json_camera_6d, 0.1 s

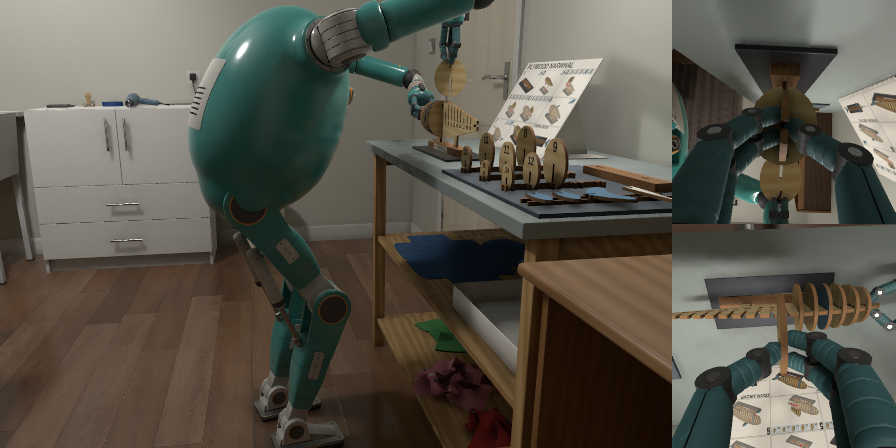R 326 -470 1642, 1 95 31, -15 -30 94, 0, tips 0 -9 145, 12 9 146, -12 8 147. L 299 -352 1866, 13 66 -74, 99 -5 13, 0, tips 0 9 145, 12 -8 146, -12 -8 146. Base. Camera 1017, -1 -97 -24
{"right": {"position": [0.326, -0.470, 1.642], "rotation": [-0.989, 0.052, -0.140, -0.149, -0.301, 0.942], "gripper": 0.000, "thumb": [0.000, -0.009, 0.145], "index": [0.012, 0.009, 0.146], "middle": [-0.012, 0.008, 0.147]}, "left": {"position": [0.299, -0.352, 1.866], "rotation": [-0.052, 0.746, 0.664, 0.990, -0.049, 0.133], "gripper": 0.000, "thumb": [0.000, 0.009, 0.145], "index": [0.012, -0.008, 0.146], "middle": [-0.012, -0.008, 0.146]}, "base": [0.000, 0.000, 0.000]}

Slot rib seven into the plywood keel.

{"right": {"position": [0.322, -0.468, 1.654], "rotation": [-0.988, 0.053, -0.143, -0.152, -0.304, 0.940], "gripper": 0.000, "thumb": [0.000, 0.012, 0.134], "index": [0.012, -0.007, 0.138], "middle": [-0.012, -0.009, 0.139]}, "left": {"position": [0.299, -0.352, 1.866], "rotation": [-0.052, 0.746, 0.664, 0.990, -0.049, 0.133], "gripper": 0.000, "thumb": [0.000, -0.011, 0.134], "index": [0.012, 0.008, 0.139], "middle": [-0.012, 0.007, 0.139]}, "base": [0.000, 0.000, 0.000]}
